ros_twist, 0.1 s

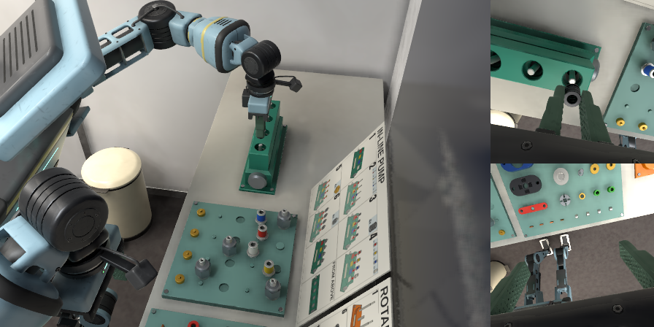R 423 -280 378, 0 0 -100, 0 -100 0, 110. L 544 385 167, 1 0 -100, 0 -100 0, 19. Base. Camera 675 -589 982, -13 71 -69, 99 17 -1

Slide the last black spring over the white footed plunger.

right_twist: {linear: {x: 0.000, y: 0.000, z: 0.000}, angular: {x: 0.00, y: 0.00, z: 0.00}}
right_gripper: {position: 0.110}
left_twist: {linear: {x: 0.000, y: 0.001, z: -0.045}, angular: {x: 0.00, y: 0.00, z: 0.00}}
left_gripper: {position: 0.000}
cmd_vel: {linear: {x: 0.000, y: 0.000}, angular: {z: 0.00}}
